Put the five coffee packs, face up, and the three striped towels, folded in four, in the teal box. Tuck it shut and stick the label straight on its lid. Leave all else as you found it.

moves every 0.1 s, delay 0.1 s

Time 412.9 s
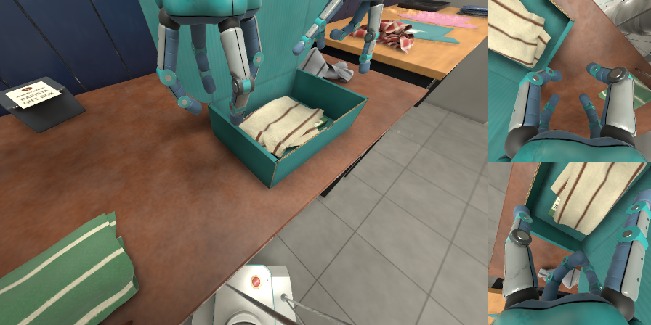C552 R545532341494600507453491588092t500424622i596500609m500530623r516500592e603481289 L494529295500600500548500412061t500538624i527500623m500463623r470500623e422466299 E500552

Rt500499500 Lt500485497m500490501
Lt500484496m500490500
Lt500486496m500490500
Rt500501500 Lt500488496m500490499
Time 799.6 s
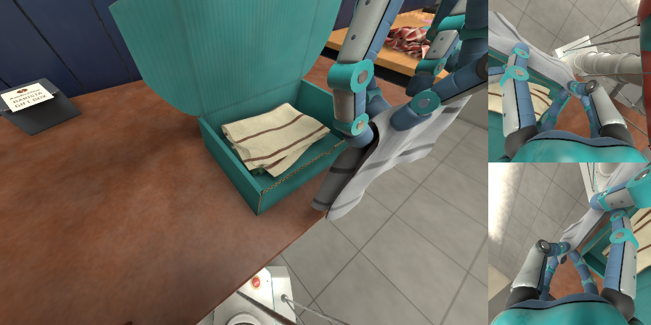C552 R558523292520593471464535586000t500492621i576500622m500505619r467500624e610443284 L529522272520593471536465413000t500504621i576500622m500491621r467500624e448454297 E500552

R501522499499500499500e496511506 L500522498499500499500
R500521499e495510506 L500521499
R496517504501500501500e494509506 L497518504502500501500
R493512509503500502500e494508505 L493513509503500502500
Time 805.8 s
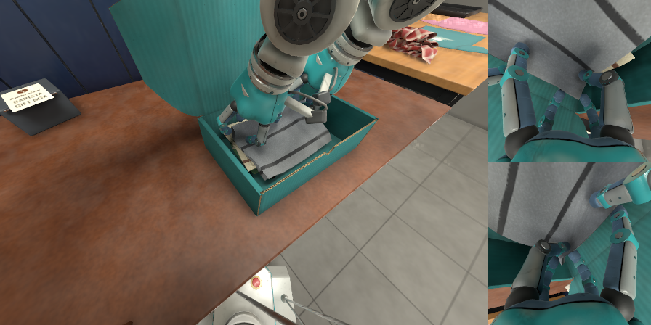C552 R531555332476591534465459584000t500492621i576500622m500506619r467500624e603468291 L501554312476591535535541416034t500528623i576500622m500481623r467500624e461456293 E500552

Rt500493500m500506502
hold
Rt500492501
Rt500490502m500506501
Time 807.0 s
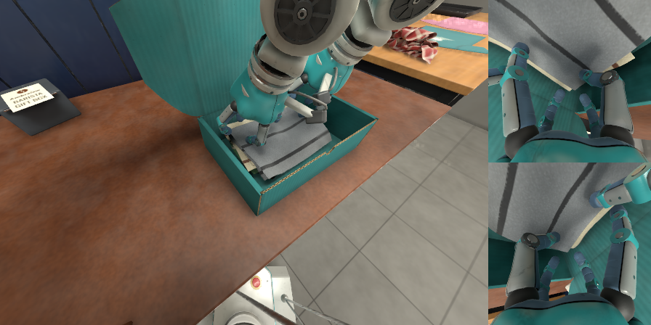C552 R531555332476591534465459584034t500472623i576500622m500519623r467500624e603468291 L501554312476591535535541416034t500528623i576500622m500480623r467500624e461456293 E500552

R499492500 L500492499
R499488500501501500500 L500488500
R500485499 L499485500
R500482499500500499500 L500482499
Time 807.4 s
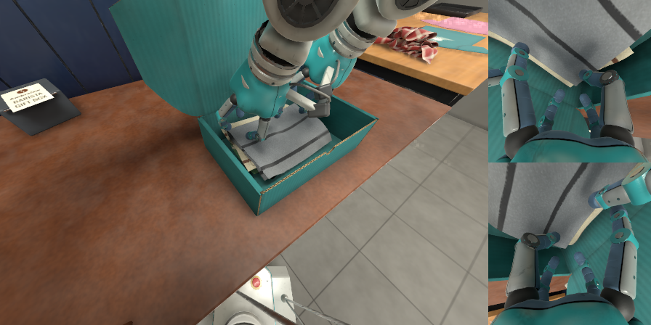C552 R531551332476590535466458584034t500472623i576500622m500519623r467500624e603466291 L501550312476591535535541416034t500528623i576500622m500480623r467500624e460452293 E500552

R500481499 L501481498499500500500
R501480497499500499500e501484499 L501480497e497494501
R502480496498500499500e501483499 L502480496498500499500e494486499
R503481495497500498500e501484498 L502481495497500498500e495484498
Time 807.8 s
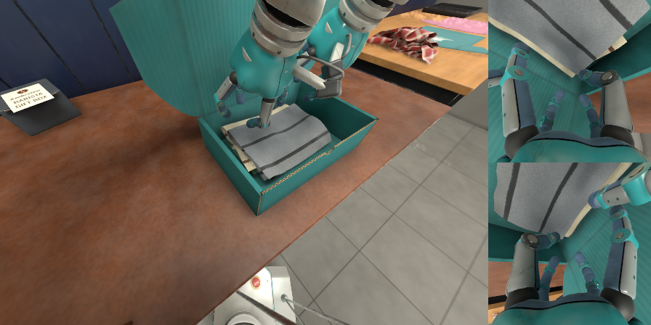C552 R531543332477591534465460585034t500472623i576500622m500519623r467500624e604459290 L502542311477591533535540415034t500528623i576500622m500480623r467500624e458447293 E500552

R503481494497500498500 L503481494497500498500
R504481492496500498500 L505481493496500497500
R505483491495500497500 L505482492495500497500
R506484490495500496500 L506484491495500496500
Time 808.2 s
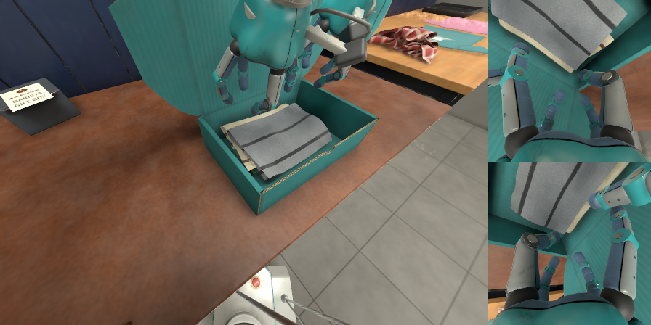C552 R533535329481594528464467587034t500472623i576500622m500519623r467500624e605453289 L504534308481594527536533413034t500528623i576500622m500480623r467500624e455441293 E500552

R507485489494500496500 L507485489494500496500
R507486488493500495500 L507486488494500496500
R508487488494500495500 L508487488494500495500
R507490488494500496500 L508490489494500495500
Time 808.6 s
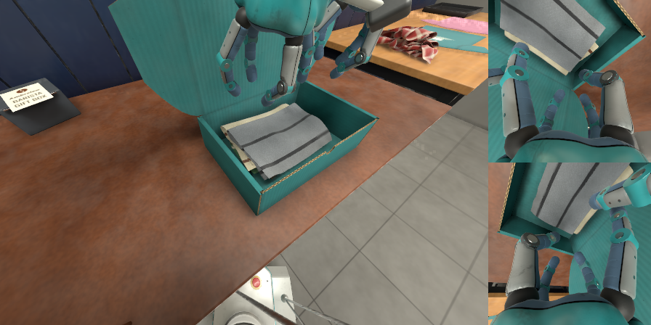C552 R537529324488597519462478590034t500472623i576500622m500519623r467500624e606448288 L507528303487597519538522410034t500528623i576500622m500480623r467500624e451439293 E500552

R506492490494500496500 L506492490494500496500
R505494493496500497500 L505494492495500497500
R503495495497500498500 L503496494497500498500
R502497496 L502497496
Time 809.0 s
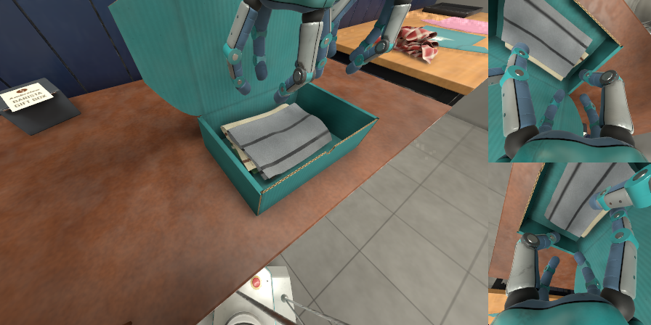C552 R539527320492599512461486591034t500472623i576500622m500519623r467500624e606446287 L509526300492599512539514409034t500528623i576500622m500480623r467500624e449439294 E500552

hold
hold
hold
B499500498
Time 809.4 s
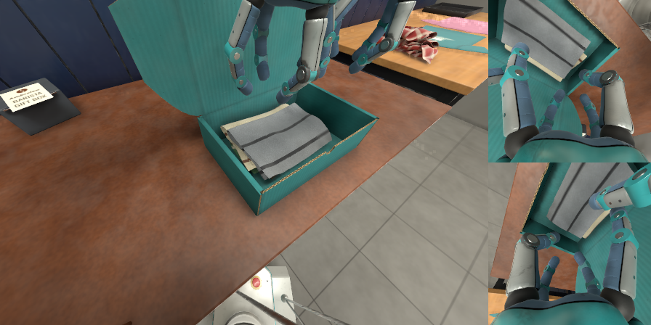C552 R539527320492599512461486591034t500472623i576500622m500519623r467500624e606446287 L510526300492599512539514409034t500528623i576500622m500480623r467500624e449439294 E500552

B498500492
B495500482
B492500472
L501498497 B490499464
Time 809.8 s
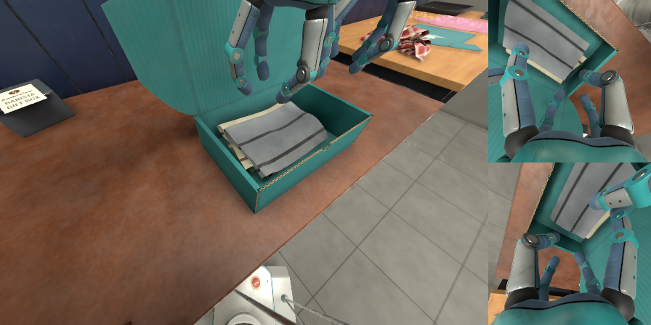C552 R539527320492599512461486591034t500472623i576500622m500519623r467500624e606446287 L510526300492599512539514409034t500528623i576500622m500480623r467500624e449439293 E500552

R501498498 B488498456
B485497447
R501499500500501500500 B483496438
L501499499 B482495427
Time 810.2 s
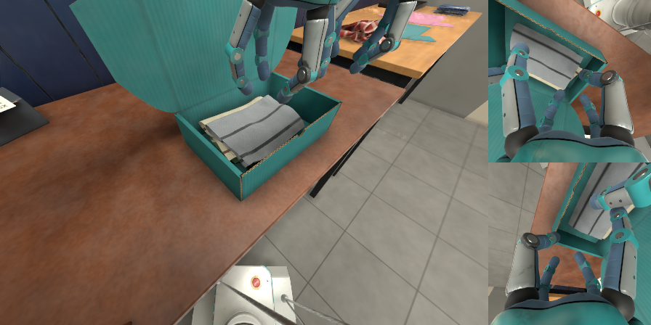C552 R539527320492599512461486591034t500472623i576500622m500519623r467500624e606446287 L510526300492599512539514409034t500528623i576500622m500480623r467500624e449440294 E500552

B480494417
B478492407
R501499499 B478491399
B477489395
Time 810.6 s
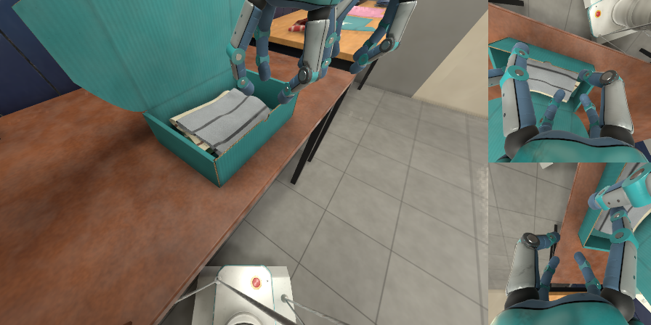C552 R540527320492599512461486591034t500472623i576500622m500519623r467500624e606446287 L510526300492599512539514409034t500528623i576500622m500480623r467500624e450440294 E500552

B476487392
R500498499 B476485392
L501498500 B476482393
B476480394
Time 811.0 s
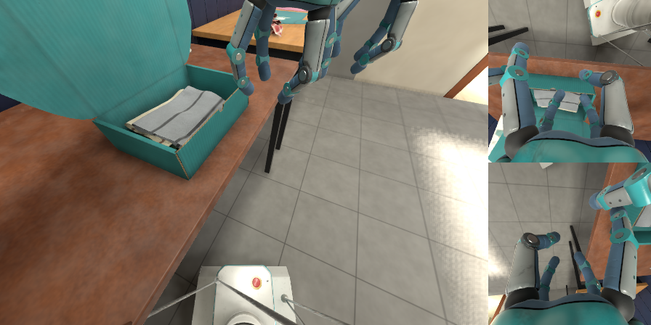C552 R540527320492599512461486591034t500472623i576500622m500519623r467500624e606446287 L510526300492599512539514409034t500528623i576500622m500480623r467500624e450440294 E500552

B477478396
B477475399
B478473403
B479471410
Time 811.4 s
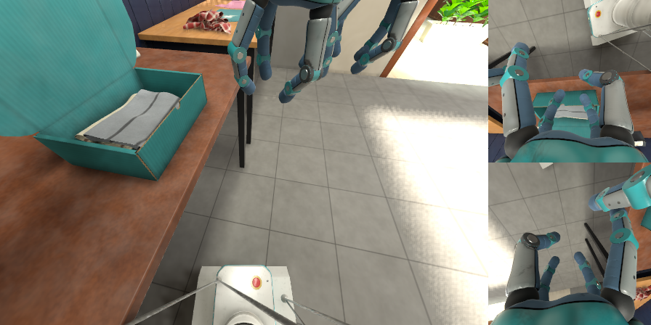C552 R540527320492599512461486591034t500472623i576500622m500519623r467500624e606446287 L510526300492599512539514409034t500528623i576500622m500480623r467500624e450440294 E500552

B480468417
B482467423
B484465431
B487463439
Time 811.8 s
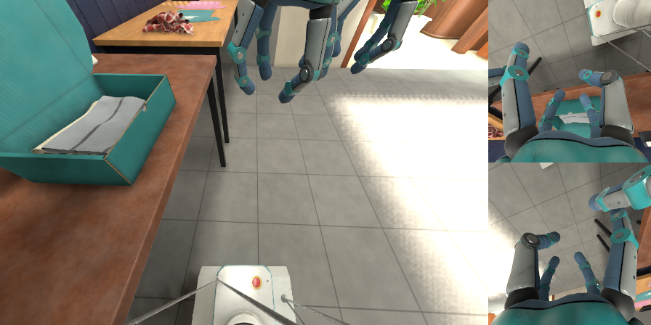C552 R540527320492599512461486591034t500472623i576500622m500519623r467500624e606446287 L510526300492599512539514409034t500528623i576500622m500480623r467500624e450440294 E500552

L499499500 B489462447
R500499501 B492460460
R498499500
B503458481
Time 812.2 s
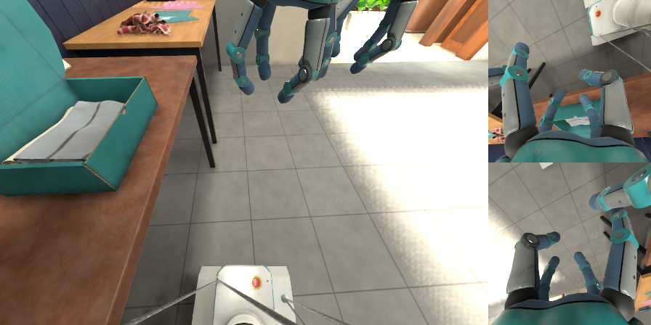C552 R540527320492599512461486591034t500472623i576500622m500519623r467500624e606446287 L510526300492599512539514409034t500528623i576500622m500480623r467500624e450440294 E500552

L500499500 B512457494
R500500502 B522457514
B531458522
L497499501 B539458522
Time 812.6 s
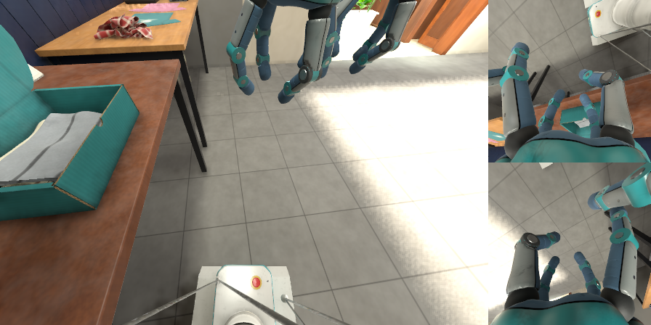C552 R539527320492599512461486591034t500472623i576500622m500519623r467500624e606446287 L510526300492599512539514409034t500528623i576500622m500480623r467500624e450439294 E500552

R501499500500499500500 B547459522
R501499500 B554460523
L500500501 B560461523
B566462523
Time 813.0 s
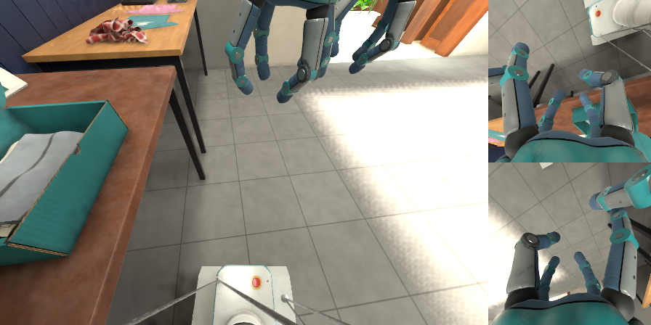C552 R539527320492599512461486591034t500472623i576500622m500519623r467500624e606446287 L510526300492599512539514409034t500528623i576500622m500480623r467500624e449440294 E500552

B570464524
B572465524
B574466524
B574468524
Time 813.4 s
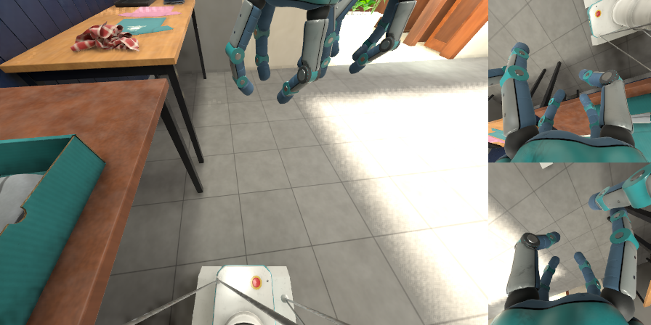C552 R539527320492599512461486591034t500472623i576500622m500519623r467500624e606446287 L510526300492599512539514409034t500528623i576500622m500480623r467500624e449440294 E500552

B572469524
B570470525
B567471525
B562472525
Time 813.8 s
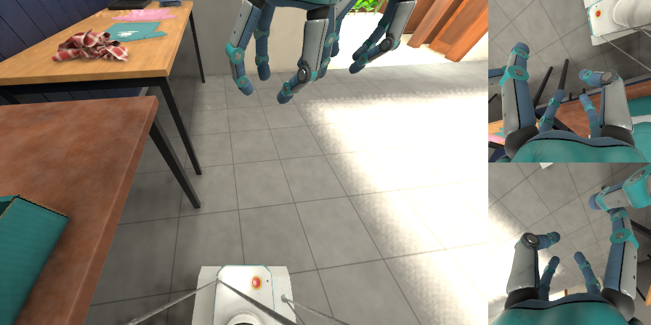C552 R539527320492599512461486591034t500472623i576500622m500519623r467500624e606446287 L510526300492599512539514409034t500528623i576500622m500480623r467500624e449440293 E500552

B556473525
R499498498 B549474525
B542475525
L499498498 B535475526
